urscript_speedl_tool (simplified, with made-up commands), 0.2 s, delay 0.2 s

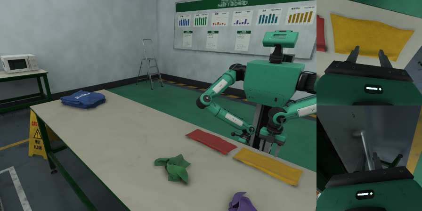R 548 790 1032, -48 73 -49, 51 68 53, 24. L 580 576 793, 0 100 1, 72 0 -69, 60. Base. Camera 1459, 0 37 93, 100 0 0

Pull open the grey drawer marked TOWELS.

right: speedl(in_tool([0.000, 0.017, -0.012, -0.01, 0.00, 0.00]), a=5)
right: rq_move(254)
left: speedl(in_tool([0.000, 0.000, 0.000, 0.00, 0.00, 0.00]), a=5)
left: rq_move(115)
set_base([0.000, 0.000, 0.00])
